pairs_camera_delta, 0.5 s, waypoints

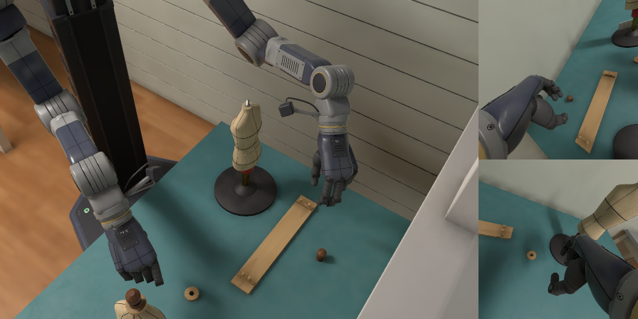R -176 223 958, 12 62 77, 47 65 -59, 27, tips 16 18 108, 16 75 108, 6 43 73, -10 40 66, -21 39 59. L 174 67 1017, -14 67 73, -26 -74 62, 36, tips 15 -21 125, 24 -72 125, 6 -72 125, -10 -40 66, -21 -40 60. Base. Camera 989, 1 -64 -77

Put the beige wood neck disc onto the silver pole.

R: position x=+60 y=+53 z=+35 rotation rx=-2.2 ry=-16.7 rz=-9.3 grip=+3 thumb thumb_x=+0 thumb_y=-2 thumb_z=-1 index index_x=-1 index_y=+2 index_z=+0 middle middle_x=+0 middle_y=+0 middle_z=+1 ring ring_x=+0 ring_y=+0 ring_z=+1 little little_x=+0 little_y=+0 little_z=+0 | L: position x=+33 y=+109 z=+16 rotation rx=+1.3 ry=+13.0 rz=+4.1 grip=+1 thumb thumb_x=+0 thumb_y=+0 thumb_z=+0 index index_x=+0 index_y=+1 index_z=+0 middle middle_x=+0 middle_y=+0 middle_z=+0 ring ring_x=+0 ring_y=+0 ring_z=+0 little little_x=+0 little_y=+0 little_z=+0 | base forward=+0 left=+0 turn_left=+0.0
